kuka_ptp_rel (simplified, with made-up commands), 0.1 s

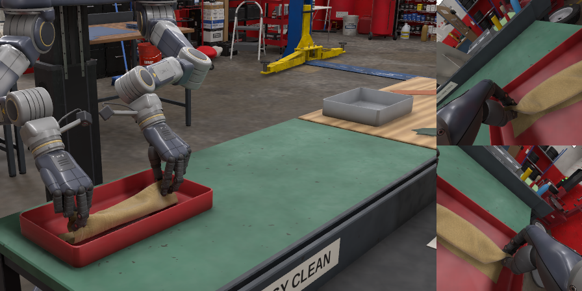R joints 62 56 -61 76 50 -68 -2, 582 -407 49, 0 0 -100, 100 2 0, 1, tips 15 32 125, 24 48 125, 7 49 126, -10 43 56, -22 41 51. L joints -25 73 -68 42 29 -76 69, 578 -184 51, -1 0 -100, -100 -3 1, 1, tips 16 -35 126, 25 -50 126, 8 -51 125, -10 -43 56, -22 -41 51. Torso joints 542. Base. Camera 1428 -901 520, -66 68 -32, 72 70 1

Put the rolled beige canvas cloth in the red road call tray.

R: PTP_REL {A1 0.50, A2 -0.72, A3 -0.24, A4 0.21, A5 -0.28, A6 0.40, A7 -0.37}
R: GRIP(0.0)
L: PTP_REL {A1 0.05, A2 -0.57, A3 -0.17, A4 0.40, A5 -0.36, A6 0.11, A7 0.53}
L: GRIP(0.0)
